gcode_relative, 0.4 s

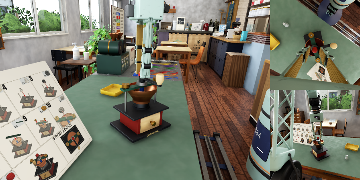R 591 42 231, 0 0 -100, -44 90 0, 46. Camera 503 674 380, 17 -93 -34, -98 -19 2

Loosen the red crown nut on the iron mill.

G91 G1 X0.4 Y-0.3 Z-0.3 A0.0 B0.1 C0.0 S0.4
